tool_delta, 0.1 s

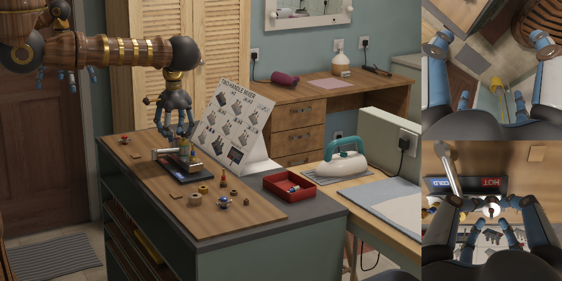R -139 757 2112, 0 100 0, 33 0 94, 54, tips 0 -36 179, 37 0 179, 0 37 178, -37 0 179. L -577 601 2294, 0 100 0, 43 0 -90, 195, tips 0 110 179, 110 0 179, 0 -110 179, -110 0 179. Base. Camera 884, 0 35 94, 100 1 0

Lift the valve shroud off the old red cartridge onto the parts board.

R500500522500500500501t500500500i500500500m500500500r500500500 L500500500500500500500 B500500500
